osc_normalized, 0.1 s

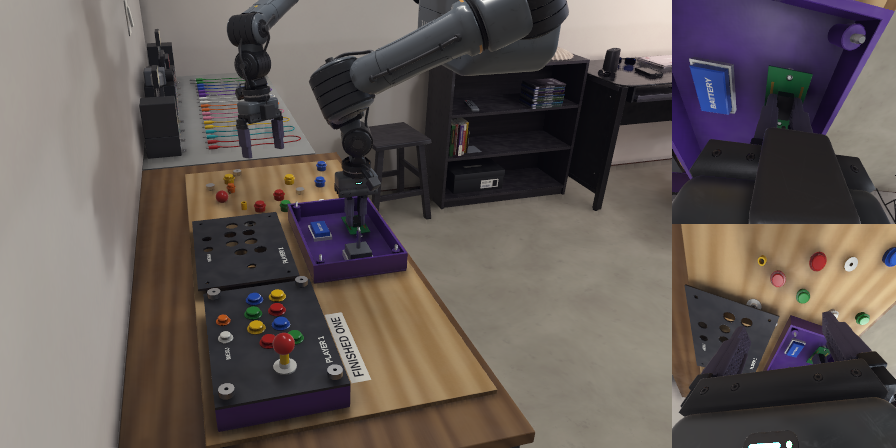R 426 -267 187, -4 13 -99, -85 -53 -4, 94. L 232 -92 47, 0 -1 -100, -100 0 0, 19. Base. Camera 597 1168 720, -22 -86 -46, -97 25 0

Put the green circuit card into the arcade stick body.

[0.025, -0.010, -0.008, -0.051, -0.024, 0.084, -1.00, 0.000, 0.000, 0.000, 0.000, 0.000, 0.000, 0.72, 0.000, 0.000, 0.000]
